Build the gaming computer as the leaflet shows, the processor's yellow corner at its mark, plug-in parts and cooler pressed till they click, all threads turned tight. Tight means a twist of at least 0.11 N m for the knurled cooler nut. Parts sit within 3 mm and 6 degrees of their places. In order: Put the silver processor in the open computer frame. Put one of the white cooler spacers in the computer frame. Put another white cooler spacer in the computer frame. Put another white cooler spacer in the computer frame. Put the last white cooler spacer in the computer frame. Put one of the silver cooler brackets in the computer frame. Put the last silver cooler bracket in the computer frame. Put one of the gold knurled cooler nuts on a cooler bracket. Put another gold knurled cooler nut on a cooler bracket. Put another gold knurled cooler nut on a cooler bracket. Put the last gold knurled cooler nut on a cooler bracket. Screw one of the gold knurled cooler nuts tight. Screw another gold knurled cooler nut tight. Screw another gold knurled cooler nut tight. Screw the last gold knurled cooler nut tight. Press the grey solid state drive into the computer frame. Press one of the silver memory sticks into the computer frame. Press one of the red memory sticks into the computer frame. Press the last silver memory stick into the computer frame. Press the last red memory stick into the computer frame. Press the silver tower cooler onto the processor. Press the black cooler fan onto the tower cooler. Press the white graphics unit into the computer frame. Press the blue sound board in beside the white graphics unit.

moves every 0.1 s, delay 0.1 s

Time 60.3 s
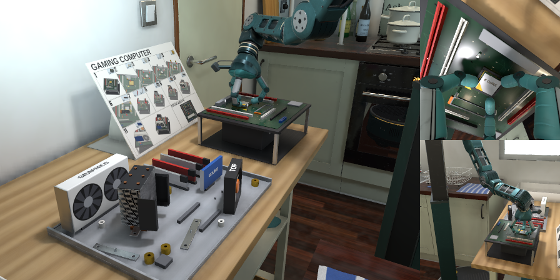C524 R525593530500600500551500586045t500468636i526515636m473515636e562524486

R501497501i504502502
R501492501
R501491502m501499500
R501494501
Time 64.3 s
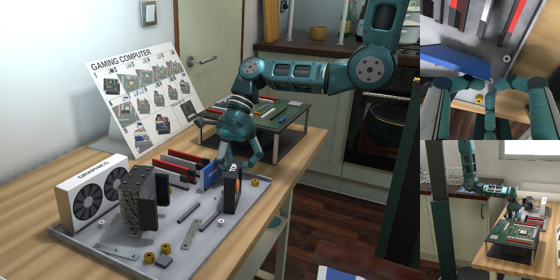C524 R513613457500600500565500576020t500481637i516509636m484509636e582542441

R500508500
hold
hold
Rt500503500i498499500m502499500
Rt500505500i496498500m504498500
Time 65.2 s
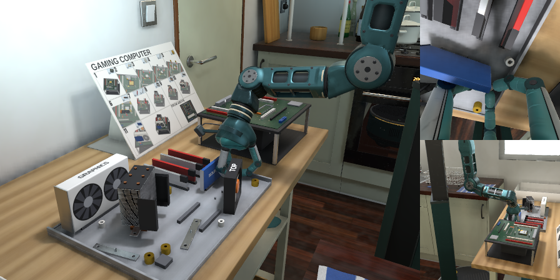C524 R513617458500600500565500576011t500487637i512507636m488507636e581542441

Rt500500499i499500500m501500500
Rt500502498i497498497m504498497
Ri495497496m505497496
hold
Rt500503498m505497496
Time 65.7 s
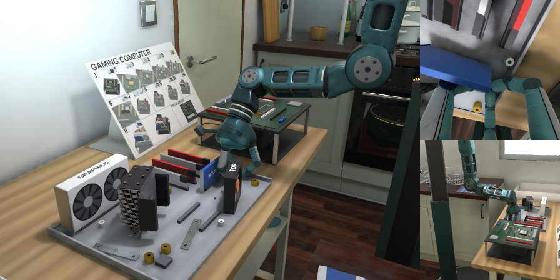C524 R513617458500600500565500576007t500489636i511506636m489506637e581542441

Ri494497496
Rt500504497i494496495m506496495
R500498500m507496494
R500486500t500505497i492496494m508496494
R499471501500501500500
R499456507500503500500i492495494m509495493
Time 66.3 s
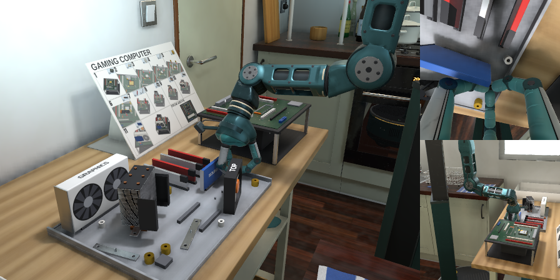C524 R513613458500600500566500576007t500489636i511506636m489506637e582542441

R499447516500505500500
R498449531500507500500
R496459545500508500500
R496470556500509499500
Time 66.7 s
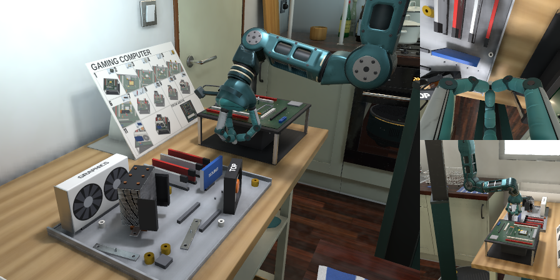C524 R513593466499600500571500570007t500489636i511506636m489506636e581542441

R495478562500510499500
R496482563500510499500
R496483563500510500500
R496483562500510500500
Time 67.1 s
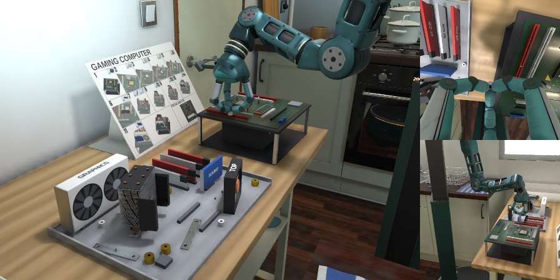C524 R511584492500600500580500559007t500489636i511506636m489506636e571540453

R496483562501509500500
R496486562501508499500
R496492559501506500500
R497509540501504500500
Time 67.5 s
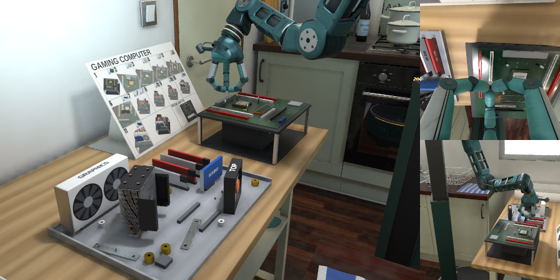C524 R510578518500600499587500549007t500489636i511506636m489506636e563533471

R499523519501503500500
R500519505
R500507500
hold
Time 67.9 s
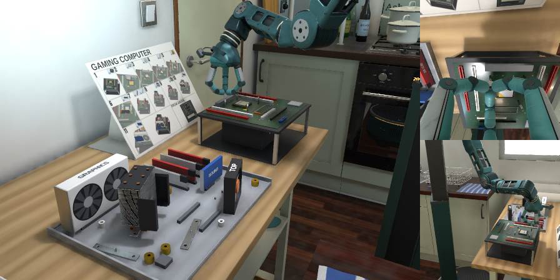C524 R510584526500600500589500546007t500489636i511506636m489506636e560529478

hold
R500504499
R500508499
R500509499
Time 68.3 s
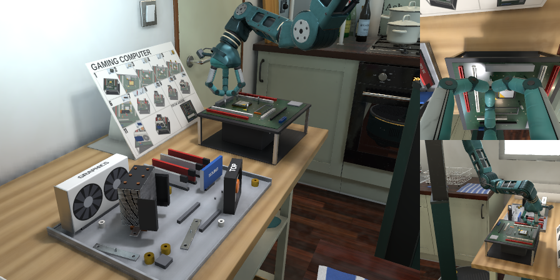C524 R510585526500600500589500546007t500489636i511506636m489506636e560529478

R500508499
hold
hold
R500501499
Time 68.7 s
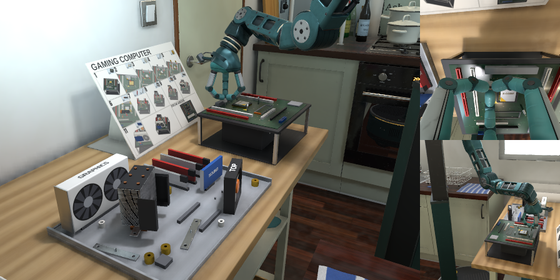C524 R510588526500600500589500546007t500489636i511506636m490506636e560529478

hold
R500501499
R500505499
R500511499
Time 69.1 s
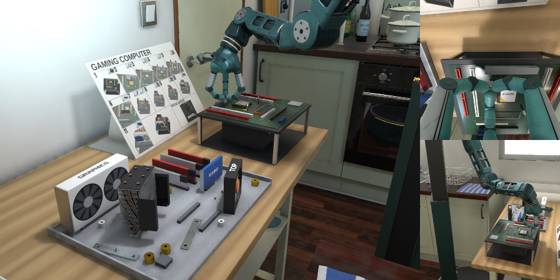C524 R510588526500600500589500546007t500489636i511506636m490506636e560529478

R500512499
R500509499
hold
hold
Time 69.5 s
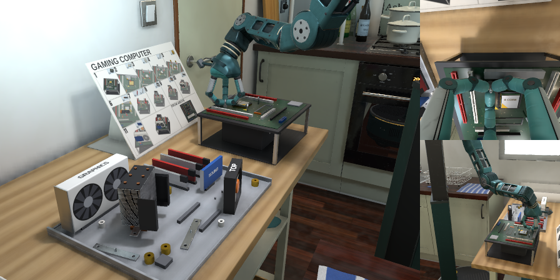C524 R510592526500600500589500546007t500489636i511506636m490506636e560529478

Rt500504498i493496495m507496495
Rt500501499i498499498m502499498
Rt500499500i501500500m499500500
Rt500498500i501501500m499501500
R500501499t500497500i502501500m498501500
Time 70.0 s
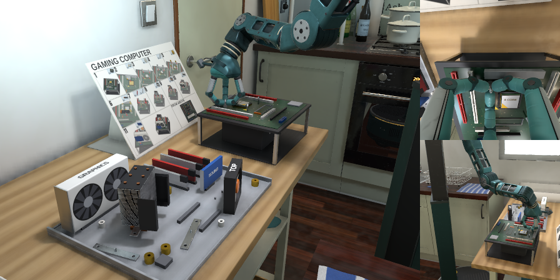C524 R510592526500600500589500546008t500489636i511506636m490506636e560529478

Rt500497500i503501500m497502500
Rt500495500i504502500m496502500
Ri504502500
Ri502501500
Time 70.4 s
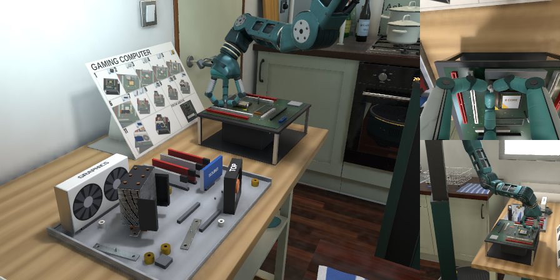C524 R510593525500600500589500546015t500485636i514508636m487508636e560529478

Ri501501501
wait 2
R500498500
R500489500
R500481500
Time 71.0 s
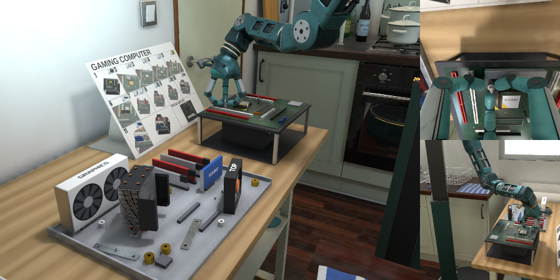C524 R510592525500600500589500546019t500482636i516509636m485509636e560529478

R500485500
hold
R500499500
hold
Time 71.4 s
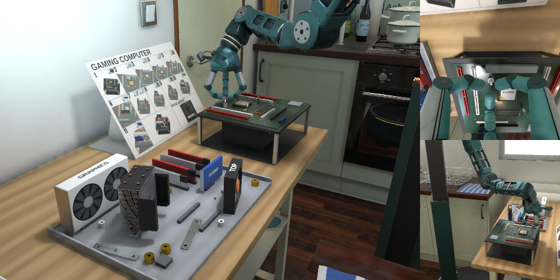C524 R510587525500600500589500546019t500482636i516509637m485509636e561529477

R500499498t500499500m499501500
R499492490500499500500
R498486478500498500500
R496490460500496500500
R496498444500495500500
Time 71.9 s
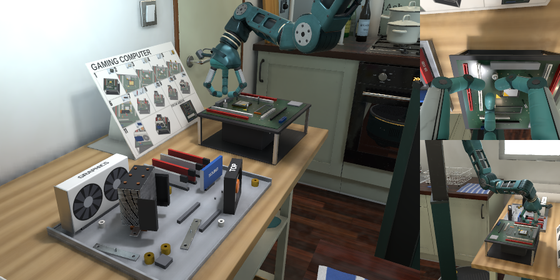C524 R509584521500600500588500547020t500481636i516509637m484509636e561531474

R496503436500494499500
R495504435499493500500
R494504436499492500500
R495504437499492500500
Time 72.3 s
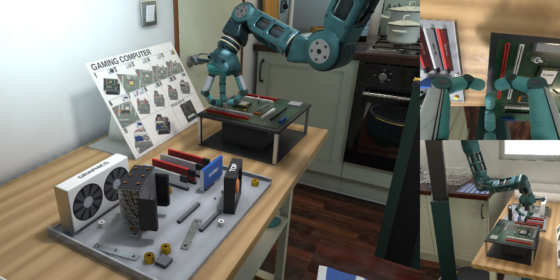C524 R507584497500600501584500554021t500481636i516509637m484509636e566538459

R495503437499491500500
R494503437499491500500
R494504437500490500500
R494504437500490500500
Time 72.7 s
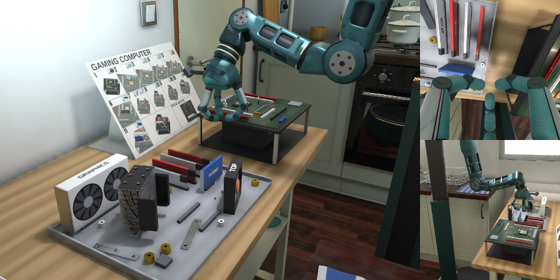C524 R505585470500600500577499564021t500481636i516509637m484509636e572541447

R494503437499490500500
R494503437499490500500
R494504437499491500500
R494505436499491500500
